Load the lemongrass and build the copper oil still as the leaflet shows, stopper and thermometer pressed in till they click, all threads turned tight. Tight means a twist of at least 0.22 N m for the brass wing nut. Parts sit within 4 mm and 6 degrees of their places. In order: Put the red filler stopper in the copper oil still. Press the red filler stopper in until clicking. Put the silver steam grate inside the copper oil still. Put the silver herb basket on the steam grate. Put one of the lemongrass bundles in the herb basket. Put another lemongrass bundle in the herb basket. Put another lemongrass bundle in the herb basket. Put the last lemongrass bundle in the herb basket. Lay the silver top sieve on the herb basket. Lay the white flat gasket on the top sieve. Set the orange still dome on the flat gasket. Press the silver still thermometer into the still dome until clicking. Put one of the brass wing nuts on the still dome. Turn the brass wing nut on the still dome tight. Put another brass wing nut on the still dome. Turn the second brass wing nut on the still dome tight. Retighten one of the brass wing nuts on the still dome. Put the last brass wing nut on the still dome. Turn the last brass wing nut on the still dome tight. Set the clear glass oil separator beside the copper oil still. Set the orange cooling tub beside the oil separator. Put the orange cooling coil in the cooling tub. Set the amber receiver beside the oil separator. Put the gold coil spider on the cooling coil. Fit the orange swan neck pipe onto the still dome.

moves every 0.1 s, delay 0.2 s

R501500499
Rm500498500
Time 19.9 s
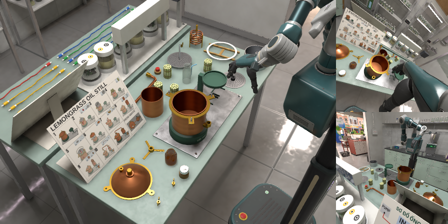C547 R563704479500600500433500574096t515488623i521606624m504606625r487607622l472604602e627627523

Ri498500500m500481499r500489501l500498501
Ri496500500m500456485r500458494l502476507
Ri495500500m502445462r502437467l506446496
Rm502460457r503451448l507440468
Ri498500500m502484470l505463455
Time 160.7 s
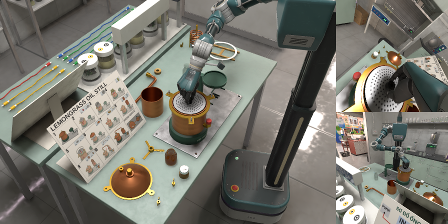C547 R519760513498600500443499418010t516528624i516563625m507545563r490543556l478542551e564711609

hold
R501501499
hold
hold
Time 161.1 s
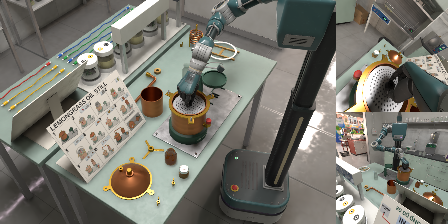C547 R519763513498600500443499418010t516528624i516563625m507545563r490543556l478542551e564712609

hold
R501503498
R500508498501499499500
R500510499
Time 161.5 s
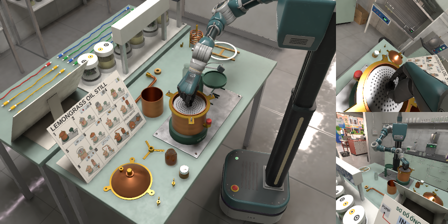C547 R519763513498600500443499418010t516528624i516563625m507545563r490543556l478542551e564712609

R500509499
hold
hold
R501500499
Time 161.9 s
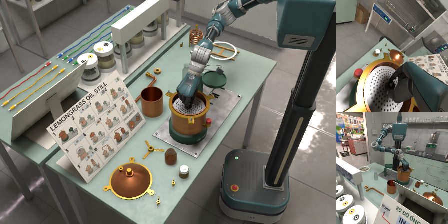C547 R519767513499600501444500417010t516528624i516563625m507545563r490543556l478542551e564713608

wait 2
Rt501508498i501492498
Rt500503499i500497499
Rt500499500i500501500
Rt500499500i500501500
Rt500498500i500502500
Rt500498500i500502500
Rt500495500i500507500m500500502r500499501l500499501
Rt500494500i500508500m500499506r500500503l500500503
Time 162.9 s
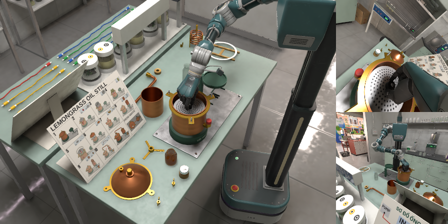C547 R519767513499600501444500417015t515525624i515566626m507545563r490543556l478542551e565713608

Rr500498506l501498505
Rm500500506r500499503l500499503
Rm500500506r500497504l501498504
Rr500498503
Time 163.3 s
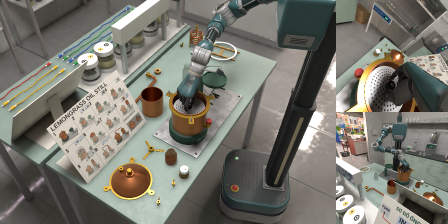C547 R519767513499600501444500417023t515520624i515574626m507544568r490542561l478540555e565713608

Rr500499503l501499503
Rr500500502
hold
R501498499r500501501
R501488499
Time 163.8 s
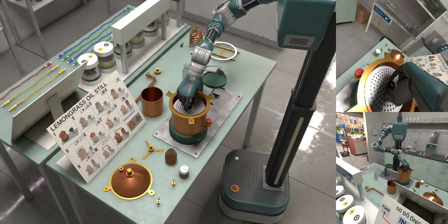C547 R519767513499600501444500417024t515520624i515574626m507544574r490540565l479539559e565713608

R500477499
R501475499
R501481498
R501490498
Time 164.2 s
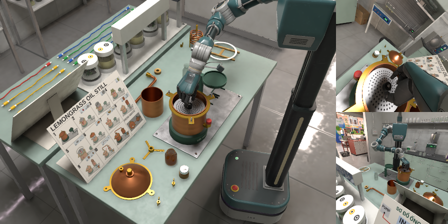C547 R518761513499600501444500417024t515520624i515574626m507544574r490540566l479539559e564711609

hold
R501499499
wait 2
Rt500497501i500505501m499500505
Rt500487502i502515502m498504523
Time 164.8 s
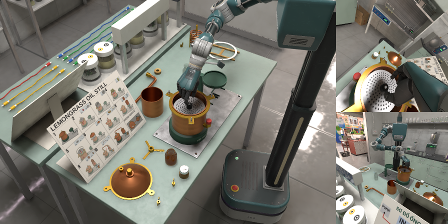C547 R519757513499600501444500417024t515520624i515574626m507544574r490540566l479539559e562710609

Rt500477500i504523500m498527543
Rt500474498i504522498m500551543
Rt500481497i506516497m501551525
Rm501536507
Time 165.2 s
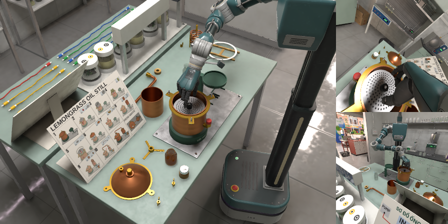C547 R519757513499600501444500417058t515502626i519594627m505558610r490540566l479539559e562710609

Rm501518500
hold
hold
R502499501t500502501m500499500
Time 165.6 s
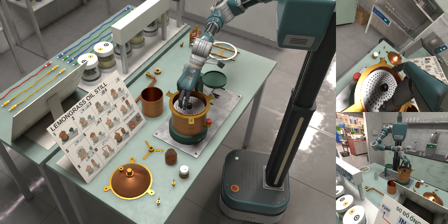C547 R519757513499600501444500417096t515488623i524606624m506606625r490540566l479539559e562710609

R505494513500501500500t500511501i500494501m500493500e503494515
R509489528500502500500t500516501i500489501m500488500
R513486540500502500500t500513500i500487500m500488500
R516487545500502499500t500511500i500489500m500488500
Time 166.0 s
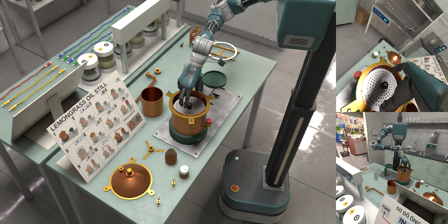C547 R520755516499600501443500418091t515495624i524601625m506602625r490540566l479539559e563709611

R517489548500502499500t500513500i500488500m500488500
R517492548500502500500t500514500i500487500m500488500
R517496548500502500500t500512500i500488500m500488500
R517499548501502499500t500510500i500488500m500488500
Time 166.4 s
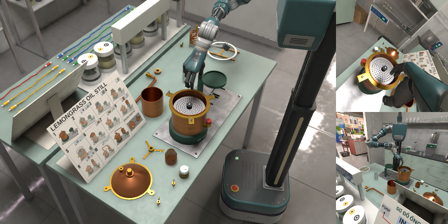C547 R527750539499600500440499420054t515514624i524582625m506584625r490540566l479539559e576703633

R516502548501502499500t500508500i500489500m500488500e536478537
R516505548500502499500t500500499i500499500m500499500e538476534
R516508548500502500500t500506499i500497499m500497499r500500498l500501499
R516511545500502500500t500502500i500497500m500497500r500500501l500500501
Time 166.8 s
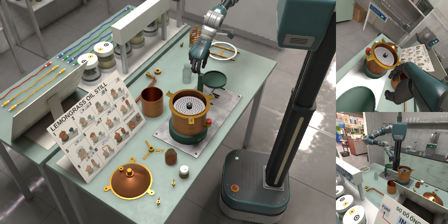C547 R534750560499600500438500421031t515524624i524570625m506571625r490540566l479539559e592694649

R514512539500502499500r500500501l500500501
R511512532i500499500m500499500r500500501
R507509522501501500500t500506499i500497499m500497499r500500498l500500498
R505505513t500501500i500499500m500499500r499500500l500500499
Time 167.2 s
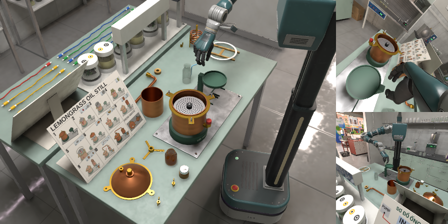C547 R540755576500600500436500423027t515526624i524567625m506568625r490540566l479539560e604688655

R503502505t500503500i500497500m500498500r500500499
Rt500497501i500501501m500501501r500500501l500500501
hold
Ri500502500
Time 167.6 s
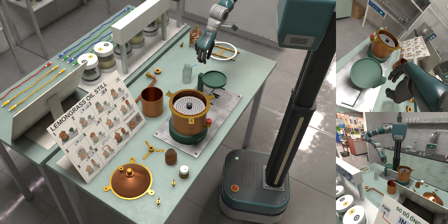C547 R542757581500600501436500423022t515529624i524565625m506567625r490540565l478539559e609685658

hold
Re505505499
Re510513497
Re513518495
Re514520494
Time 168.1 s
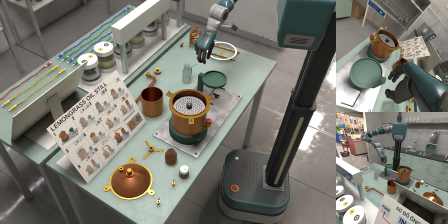C547 R542757581500600501436500423026t515526625i524567625m506568626r490540566l478539560e611688657

Re514520493
Re514521492
Re514522490
Re514523488
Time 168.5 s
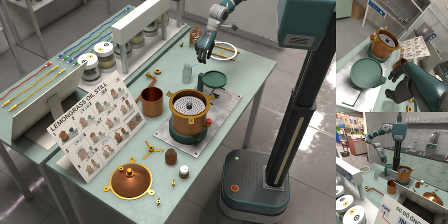C547 R542757581500600501436500423026t515526625i524567625m506568626r490540566l478539560e615694655

Re515525486
Re515527483
Re515528480
Re514529477
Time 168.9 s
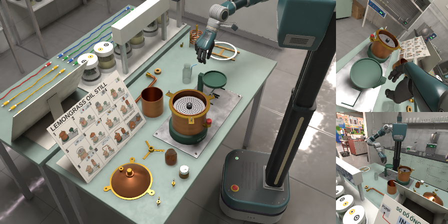C547 R542757581500600500436500423026t515526625i524567625m506568626r490540566l478539560e622708647

Re514530473
R500500499e513531470
Re511530466
Re509527467
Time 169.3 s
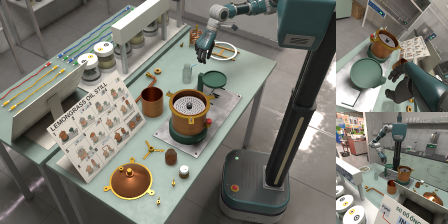C547 R542757581500600500436500423026t515526625i524567625m506568626r490540566l478539560e626717639

hold
hold
hold
hold
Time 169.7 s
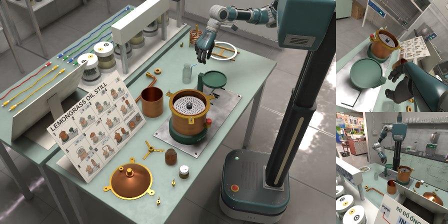C547 R542757581500600501436500423026t515526625i524567625m506568626r490540566l478539560e630728627

hold
R503502504500501500500e507499500
R505506511e512497503
R508510517500501500500e516494506
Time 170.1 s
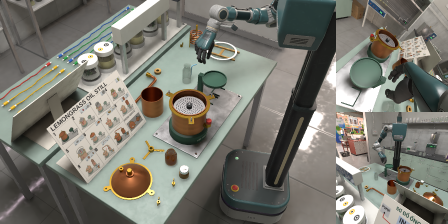C547 R542757582500600501435501424026t515526625i524567625m506568626r490540566l478539560e630727627

R509512522
R511517530500501500500
R513521538500502500500
R515523541500502500500
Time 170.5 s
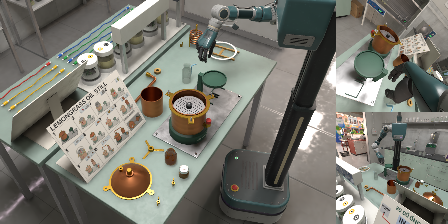C547 R545762590500600500435500424026t515526625i524567625m506568626r490540566l478539560e635725629

R515523541500502500500e522487507
R515523542501502500500e519489504
R515523542501502500500
R515523542501502500500
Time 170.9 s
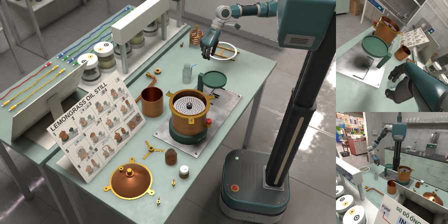C547 R552773610500600500432500426026t515526625i524567625m506568626r490540566l478539560e647718634

R515524541500502500500
R515523541500502500500
R514523542501502500500
R514523542501502500500
